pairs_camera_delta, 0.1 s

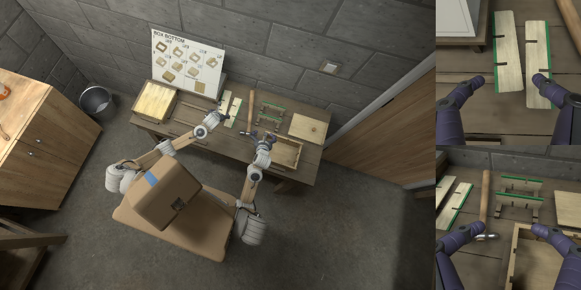R 243 -64 1313, 18 -58 79, 98 20 -7, 60, tips 0 -39 138, 0 38 139. L 14 -189 1438, 20 -31 93, 95 28 -11, 66, tips 0 41 146, 0 -41 147. Base. Camera 1385, -1 -31 -95

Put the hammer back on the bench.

R: position x=+0 y=+0 z=+0 rotation rx=+0.0 ry=+0.1 rz=+0.0 thumb thumb_x=+0 thumb_y=+0 thumb_z=+0 index index_x=+0 index_y=+0 index_z=+0 | L: position x=+0 y=+0 z=+0 rotation rx=+0.0 ry=-0.1 rz=+0.0 grip=-1 thumb thumb_x=+0 thumb_y=+0 thumb_z=+0 index index_x=+0 index_y=+0 index_z=+0 | base forward=+0 left=+0 turn_left=+0.0
